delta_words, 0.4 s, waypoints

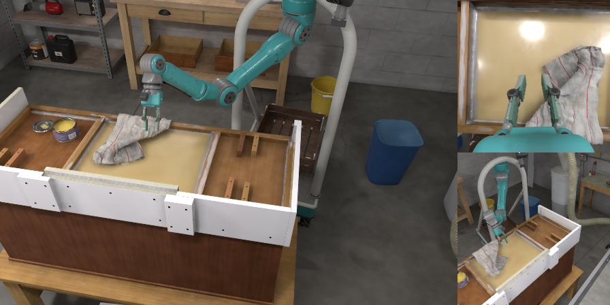R -271 913 1165, -5 86 -50, -100 0 9, 30. Camera 2016, 2 66 75, 100 -2 0

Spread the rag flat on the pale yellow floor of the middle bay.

R left 9 down 6 near 4 tipnear 1 ccw 1 open 20
